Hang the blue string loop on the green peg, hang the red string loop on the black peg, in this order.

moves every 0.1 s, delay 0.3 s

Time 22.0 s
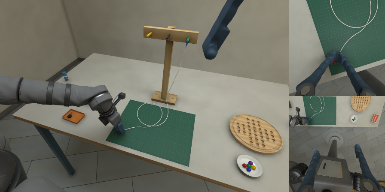C540 R539529301500600500599500485124e596486244 L470661371518597519572500431008e386567332

L503504496500496501500
L503504496500500500500
hold
hold
hold
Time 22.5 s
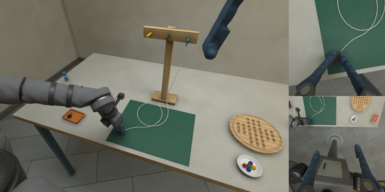C540 R539529301500600500599500485124e596486244 L471661371515597521580500440007e387566333

L501503498
hold
hold
hold
L501503498500500500495
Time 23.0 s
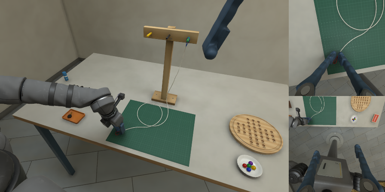C540 R539529301500600500599500485124e596486244 L471661371516597521579500439008e387566333

hold
hold
hold
hold
hold
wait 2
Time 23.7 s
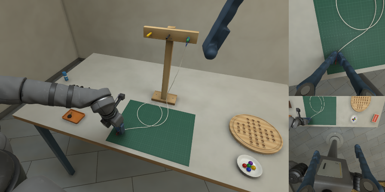C540 R539529301500600500599500485124e596486244 L471661370516596521579500439001e387567333

L501489500500501500500
L503474500500504501500
L507454501501510502500
L511442502501517504500
L516436503501521505500
L521434504501523505500
L525435505501524505500e517479516
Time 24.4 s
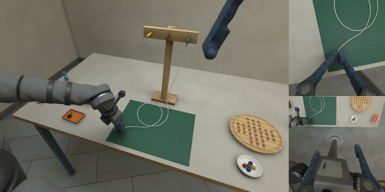C540 R539529301500600500599500485124e596486244 L472652370516596521576502434001e386564332

L528436506501524505500
L530437507501524505500
L531438508501524505500
L533439509502524505500
L534440510502524504500
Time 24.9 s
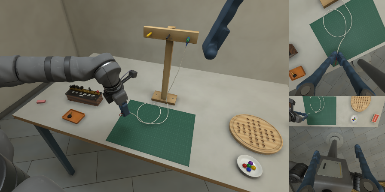C540 R539529301500600500599500485124e596486244 L481626372516597518550508414001e392556338

L536441511502524504500
L537442513501524504500
L538444515501524504500
L538445517502524504500
L539446520502524503500
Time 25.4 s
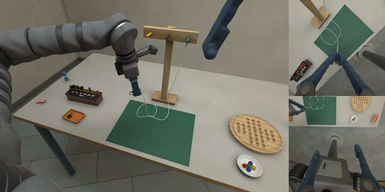C540 R539529301500600500599500485124e596486244 L495601376515598515518512402001e407544346

L539447522502524503500
L540450526502524503500
L539453530502523503500
L535460533502519502500
L529468534502513501500
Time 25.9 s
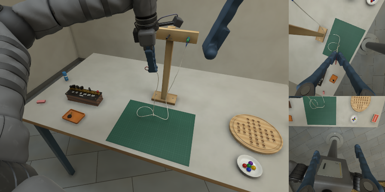C540 R539529301500600500599500485124e596486244 L511579384514598511483513402001e427530350

L522478530502507500500
L515486526
L508493517
hold
hold
